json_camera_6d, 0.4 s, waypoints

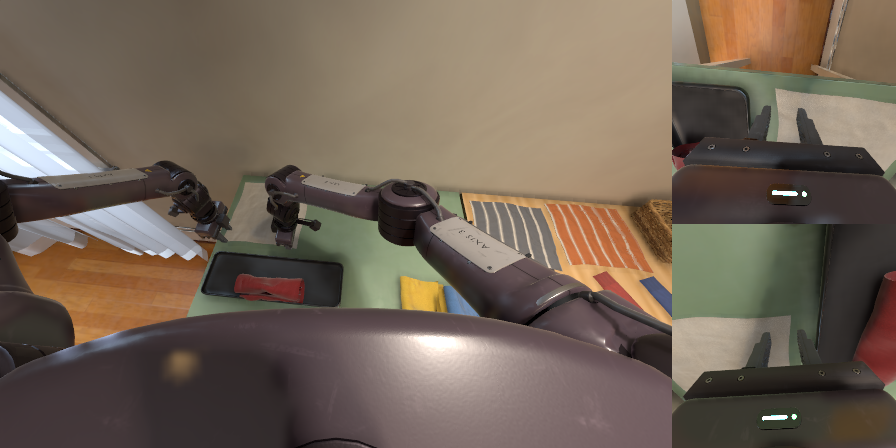R -156 55 758, -10 48 87, -9 87 -49, 38. L -378 33 769, 0 48 88, 10 -87 48, 37. Base. Head 0 60. Camera 1508, 0 -49 -87
{"right": {"position": [-0.156, 0.055, 0.758], "rotation": [0.991, 0.126, 0.047, -0.088, 0.870, -0.486], "gripper": 0.038}, "left": {"position": [-0.378, 0.033, 0.769], "rotation": [-0.995, -0.083, 0.050, 0.097, -0.872, 0.480], "gripper": 0.037}, "base": [0.000, 0.000, 0.000], "head": [0.001, 1.051]}

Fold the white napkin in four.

{"right": {"position": [-0.159, 0.067, 0.780], "rotation": [0.976, 0.183, 0.119, -0.103, 0.868, -0.486], "gripper": 0.038}, "left": {"position": [-0.380, 0.048, 0.793], "rotation": [-0.995, -0.084, 0.050, 0.097, -0.872, 0.480], "gripper": 0.037}, "base": [0.000, 0.000, 0.000], "head": [0.001, 1.049]}
